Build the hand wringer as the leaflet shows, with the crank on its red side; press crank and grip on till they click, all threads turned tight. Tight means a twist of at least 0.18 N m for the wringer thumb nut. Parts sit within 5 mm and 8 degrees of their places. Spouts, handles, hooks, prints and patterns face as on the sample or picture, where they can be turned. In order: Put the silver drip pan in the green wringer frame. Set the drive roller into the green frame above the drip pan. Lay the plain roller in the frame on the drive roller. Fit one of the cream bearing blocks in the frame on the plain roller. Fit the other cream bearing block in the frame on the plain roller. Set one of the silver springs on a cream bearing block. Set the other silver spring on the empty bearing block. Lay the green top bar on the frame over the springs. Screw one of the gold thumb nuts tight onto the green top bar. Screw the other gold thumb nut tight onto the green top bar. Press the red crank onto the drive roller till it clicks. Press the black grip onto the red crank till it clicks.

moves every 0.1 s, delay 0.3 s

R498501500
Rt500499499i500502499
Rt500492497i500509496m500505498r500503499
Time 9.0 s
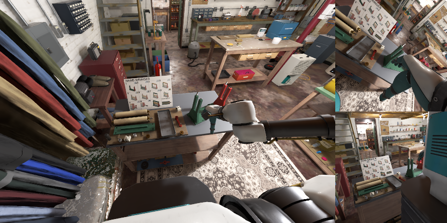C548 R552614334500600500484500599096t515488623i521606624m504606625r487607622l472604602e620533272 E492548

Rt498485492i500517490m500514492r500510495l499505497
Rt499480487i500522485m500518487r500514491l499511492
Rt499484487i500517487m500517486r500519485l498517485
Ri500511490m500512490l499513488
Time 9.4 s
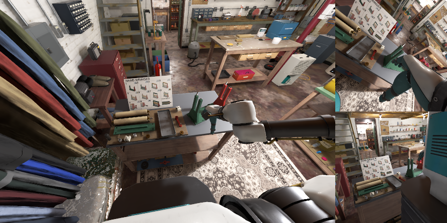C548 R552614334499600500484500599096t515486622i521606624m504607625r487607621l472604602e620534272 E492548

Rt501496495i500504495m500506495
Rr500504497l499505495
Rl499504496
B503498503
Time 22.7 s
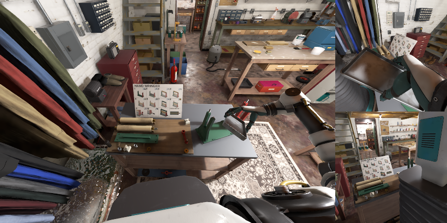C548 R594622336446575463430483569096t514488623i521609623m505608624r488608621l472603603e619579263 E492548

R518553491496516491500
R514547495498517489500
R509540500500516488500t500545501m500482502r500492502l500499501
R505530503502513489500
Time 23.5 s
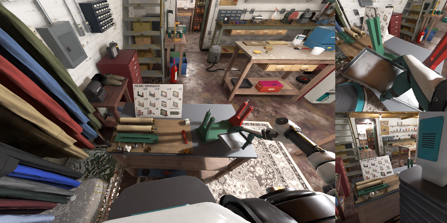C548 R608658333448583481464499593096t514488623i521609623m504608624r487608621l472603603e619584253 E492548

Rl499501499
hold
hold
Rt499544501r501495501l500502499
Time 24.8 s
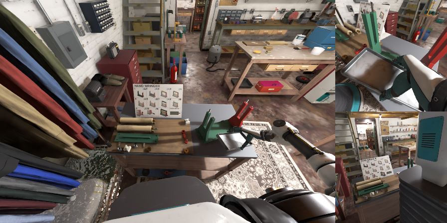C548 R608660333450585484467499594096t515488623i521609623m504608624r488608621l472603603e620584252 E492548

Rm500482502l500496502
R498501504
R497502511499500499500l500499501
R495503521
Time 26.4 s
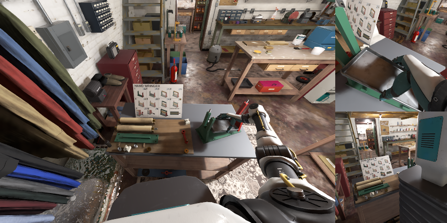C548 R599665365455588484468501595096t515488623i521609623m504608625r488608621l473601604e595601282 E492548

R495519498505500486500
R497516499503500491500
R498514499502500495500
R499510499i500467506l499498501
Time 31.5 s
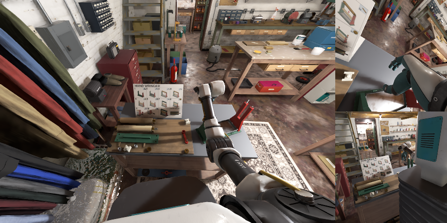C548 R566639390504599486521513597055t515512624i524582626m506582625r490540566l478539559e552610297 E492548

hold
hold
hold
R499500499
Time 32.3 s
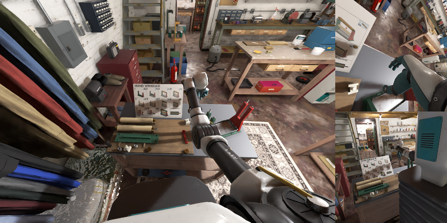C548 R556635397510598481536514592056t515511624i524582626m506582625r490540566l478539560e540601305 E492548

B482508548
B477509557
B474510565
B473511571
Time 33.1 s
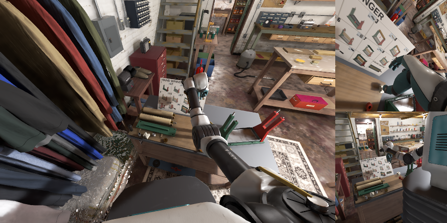C548 R556635397510598481536514592056t515511624i524582626m506582625r490540566l478539560e537601304 E492548

B481508548
B487506534
B493503520
hold
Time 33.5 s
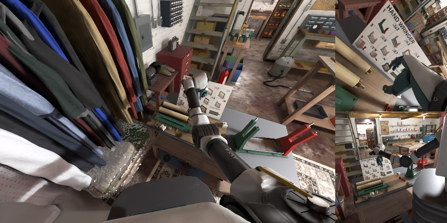C548 R555635397509598481536514592056t515511624i524582626m506582625r490540566l478539560e538601306 E492548

hold
hold
hold
hold
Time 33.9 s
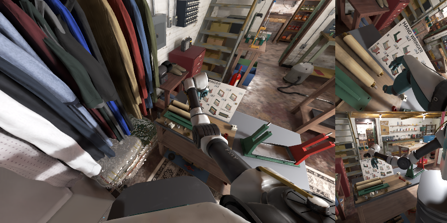C548 R557635398510598481536514592056t515511624i524582626m506582625r490540566l478539560e541601306 E492548

hold
hold
hold
hold
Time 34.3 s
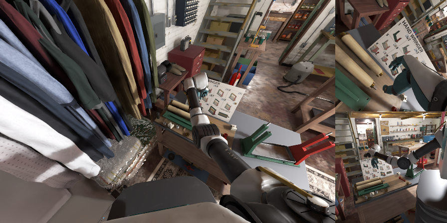C548 R556635397510598481536515592056t515511624i524582626m506582625r490540566l478539560e539601305 E492548

hold
hold
R499501499
R499506498e501505501
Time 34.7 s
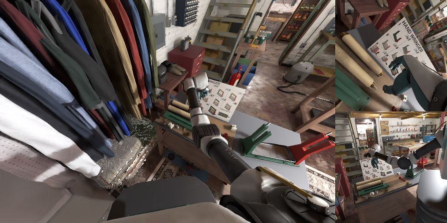C548 R556635397510598481536514592056t515511624i524582626m506582625r490540566l478539560e540601305 E492548

R499515498e501513501
R499524498e501521501
R499528499e501524502
R499526499e501524502
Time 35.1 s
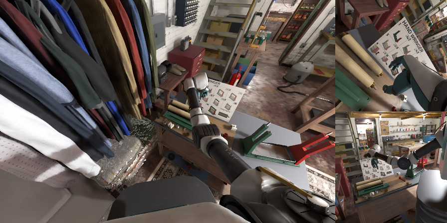C548 R556636397510598481536514592056t515511624i524582626m506582625r490540566l478539560e540601305 E492548

R499522499e501523502
R499520499e501522503
R499519499e501522503
R500521499e501523503
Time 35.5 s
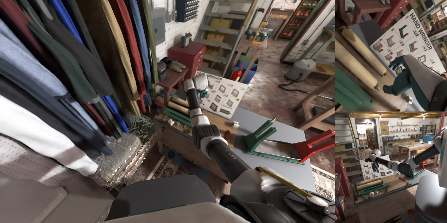C549 R556638396510598481536515592056t515511624i524582626m506582625r490540566l478539560e540602304 E492548

R500517499e501522504
R499510499e501518504
R499501499
R499498499
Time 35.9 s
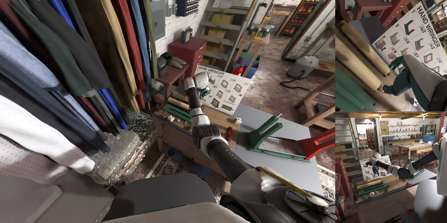C550 R557637394510598481536515592056t515511624i524582626m506582625r490540566l478539560e540602302 E492548

hold
hold
hold
R492504501501502501500
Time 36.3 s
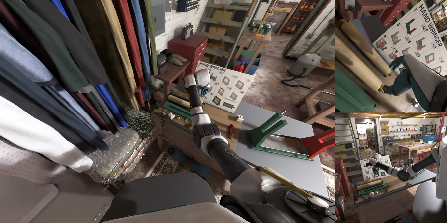C550 R557633393510598481536514592056t515511624i524582626m506582625r490540566l478539560e541603302 E492548

R482507504503504502500
R469511508505506503500
R460514510506508504500
R456516512507510505500
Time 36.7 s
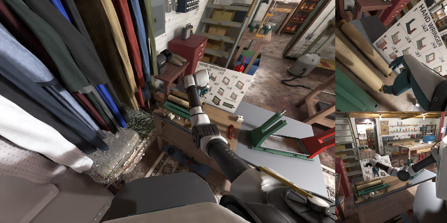C550 R555635394508598482537514592056t515511624i524582626m506582625r490540566l478539560e540603302 E492548

R458516511507510505500
R466513509505508505500
R476508506504505503500
R488504503
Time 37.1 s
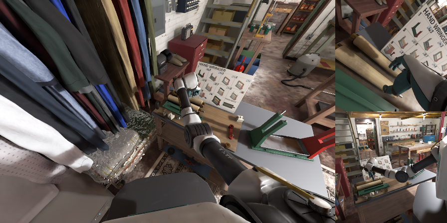C550 R542639398502599488545510589056t515511624i524582626m506582625r490540566l478539560e532601302 E492548

hold
hold
hold
hold
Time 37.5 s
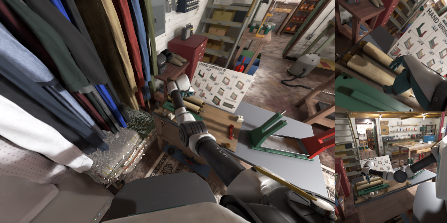C550 R531643401497600494552507585056t515511624i524582626m506582625r490540566l478539560e527599302 E492548

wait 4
R500500498
hold
hold
hold
R499508498
R498516498500500501500
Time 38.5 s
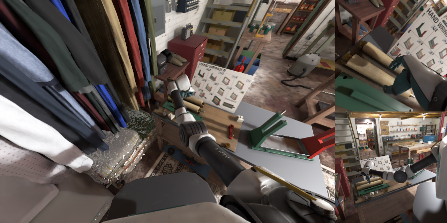C550 R532643401497600494552507585056t515511624i524582626m506582625r490540566l478539560e527599302 E492548

R497523497
R498523497
R499519498
R499513499501500500500
R499506499
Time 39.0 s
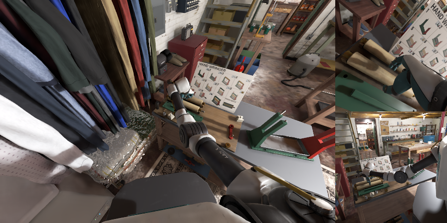C550 R531648400496600494552508585056t515511624i524582626m506582625r490540566l478539560e527600302 E492548

Rm500502500
hold
hold
Rt500505500i500495500m500495500
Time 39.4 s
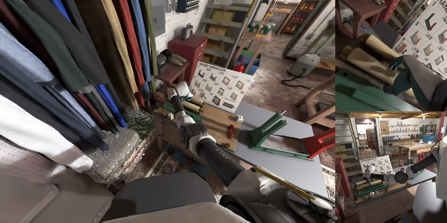C550 R531653400496600494552507585055t515511624i524582626m506581625r490540566l478539560e527600301 E492548

hold
Rt500505500i500495500m500495500
Rt500504500i500494500m500495500
Rt500504500i500494500m500495500
Rt500504500i500499500m501500500
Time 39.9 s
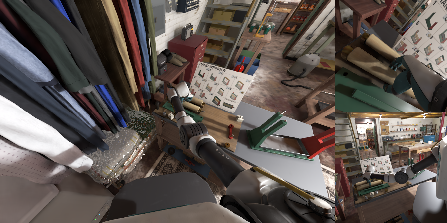C550 R531654400496600494552507585047t515515624i524578626m506577625r490540566l478539560e527600301 E492548

Rt499500500m500501500
Rt501516497i499490498m500491498r500500499l501500499
Rt503532490i498480495m499482494r500500497l501500497
Rt505544482i498474492m499476491
R499498499r500500497l501500497
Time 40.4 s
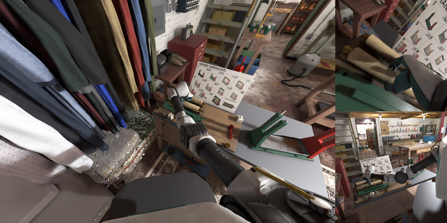C550 R531653400496600494552507585042t515519625i524576626m506576626r490540566l478539560e527600301 E492548

R499494499i497474492m499477491r500500497l501500497
R499486499t504543481r500500497
R499474499r500500497l500500498
R498467499r500500497l500500498
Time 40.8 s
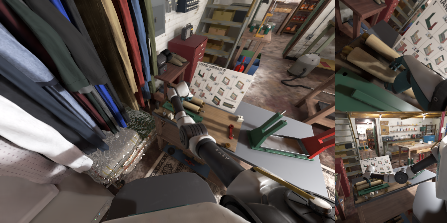C550 R531654399496600494552507585037t515521624i524574625m507574625r490540562l479539556e527600301 E492548

R499466499
R499476500r500501498l500501498
hold
hold
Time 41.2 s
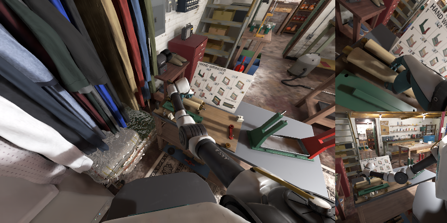C550 R531647399496600494552507585037t515521624i523574625m506574625r491540559l479539554e527601300 E492548

R500498499r499501499l500501499
hold
hold
Rr500502499l500501499
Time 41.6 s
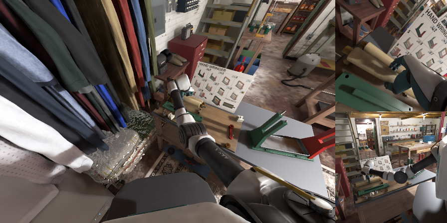C550 R531641399496600494552508585037t515521624i523574625m506574625r491540557l479540552e526600301 E492548

R499497499
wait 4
R499497499
hold
hold
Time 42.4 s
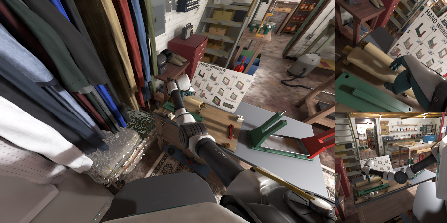C550 R531641399496600494552507585037t515521624i523574625m506574625r490543556l478542551e526600301 E492548

R503491502503498500500
R507484506506496501500
R514473512509494502500
R519467516512492502500
R523460520515490503500
R524459521516489503500
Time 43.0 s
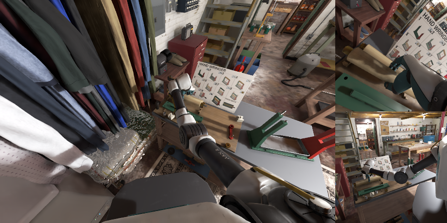C550 R532638401495600498549504587037t515521624i523574625m506574625r490543556l478542551e528601301 E492548

R524458521516489503500
R523459521516489503500
R523460520515489503500
R521463518514490503500
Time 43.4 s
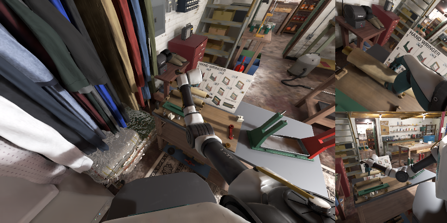C550 R539627408491599512540492591037t515521624i523574625m506574625r490543556l478542551e535601302 E492548

R516470513511493503500
R511479508508495502500
R505489503
hold
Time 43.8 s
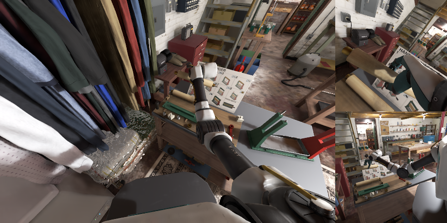C550 R549610419483593532525473593037t514521624i523573625m506574625r490543556l478542551e545599305 E492548

hold
hold
hold
R499497498 B500500494
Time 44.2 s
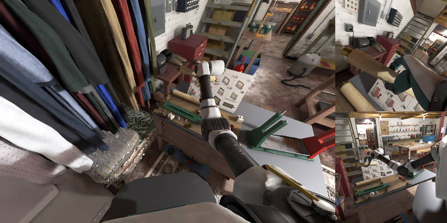C550 R552605422480590537522467592037t513521624i523573625m506573625r490543556l478542551e549597306 E492548

B500500482
Rt507544481i498476493 B500500470
B500500458
B500500448
B500500440
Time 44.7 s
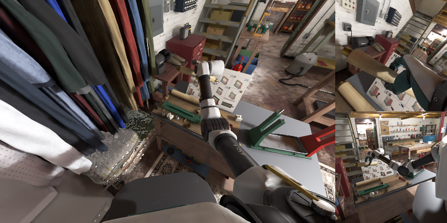C550 R552605422480591537522467592037t514520624i523573625m506573625r490543556l478542551e549597305 E492548

B500500433
B500499428
B500499425
B501499423
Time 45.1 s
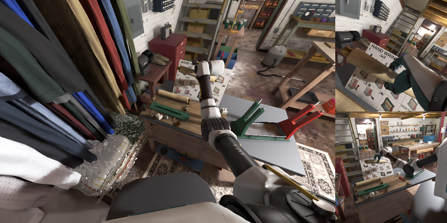C550 R552605422480591537522467592037t514520624i524573625m506573625r490543556l478542551e551597304 E492548

B501500424
B500501429
B499500434
B499499442
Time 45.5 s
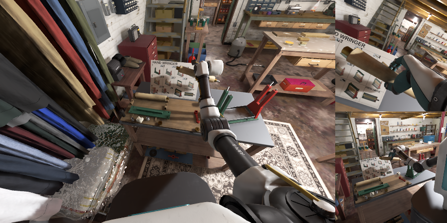C550 R551605422480590537522467592037t514520624i524573625m506573625r490543556l478542551e548597306 E492548

B500499451
B500500461
B500500473
B500500485
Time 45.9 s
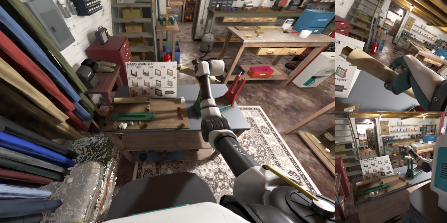C550 R552605422480590537522467592037t515520624i524573626m506573625r490543556l478542551e549597306 E492548

hold
hold
hold
hold
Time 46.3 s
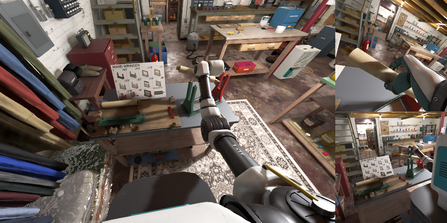C550 R552605422480590537522467592037t515520624i524573626m506573625r490543556l478542551e549597306 E492548

R496491492502498498500
R493484485504495497500
R491474477507492495500
R495468472510490493500
R504465474513489493500
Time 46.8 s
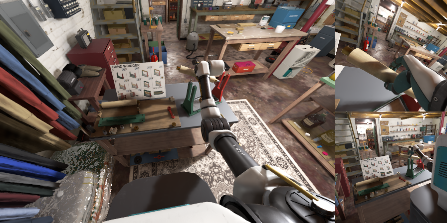C550 R552604421480590538521466592037t515520624i524573626m506573625r490543556l478542551e549598305 E492548

R516467480515488494500
R529470486515487496500
R537474488513485496500
R541479486509484495500
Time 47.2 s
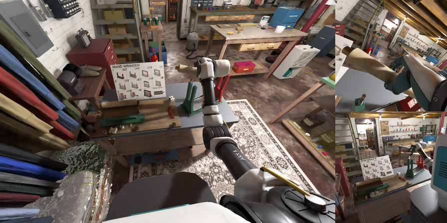C550 R551594413482587547507454588037t515520624i524572625m506573625r490543556l478542551e553605300 E492548

R538486483506483494500
R527499484505483493500
R515513489504485493500
R505520495504488496500
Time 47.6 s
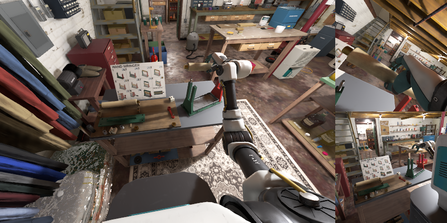C550 R563584408477579557487439579037t515520624i524572625m506573625r490543556l478542551e573604294 E492548

R500518499503492499500
R498510500
hold
hold
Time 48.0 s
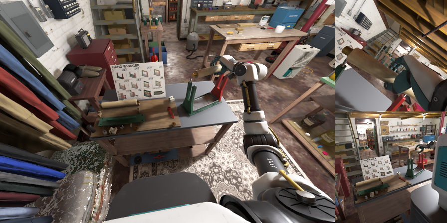C550 R571587405472578556466437570037t515520624i524572625m506572625r490543556l478542551e587600289 E492548

R499498497500499500500
hold
hold
hold
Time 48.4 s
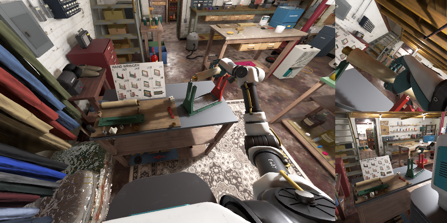C550 R571590405470577557464436568037t515520624i524572625m506572625r490543556l478542551e588600288 E492548

R499504500
R499510502
R499515501500501501500
R499515500
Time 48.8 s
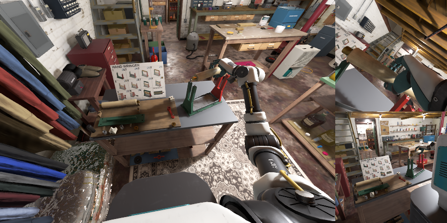C550 R571591405469577556464436568037t515520624i524572625m506572625r490543556l478542551e588600288 E492548

R499516498
R499515498
R499514497
R499515498
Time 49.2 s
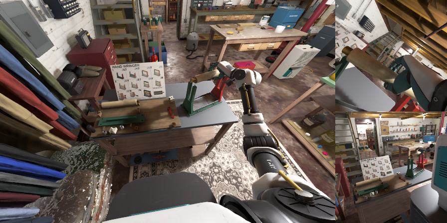C550 R571596406469577556465436568037t515520624i524572625m506572625r490543556l478542551e587601288 E492548

R499522498
R499529498
R500532498
R500533498
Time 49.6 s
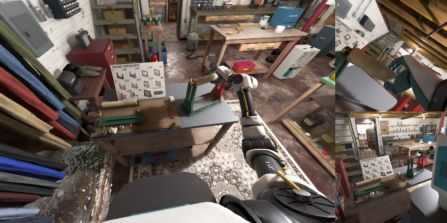C550 R571603406469577556465436568037t515520624i524572625m506572625r490543556l478542551e586603286 E492548

R499532498
R499532498
R499529498
R499526498
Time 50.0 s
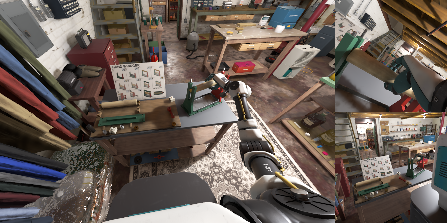C550 R571614406469577556465436568037t515520624i524572625m506572625r490543556l478542551e585606285 E492548

R499519498
R500512498
R500504498
hold
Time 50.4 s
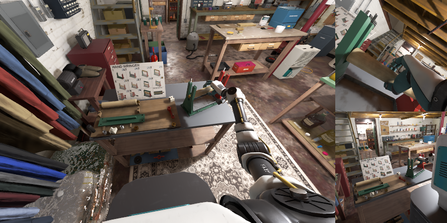C550 R571629406469577556465436568037t515519624i524572625m506572625r490543556l478542551e582608284 E492548

hold
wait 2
R499500499t502525494i499488497m500489497
Rt501500500i500499500m500499500
Rt500498500i500502500m500502500
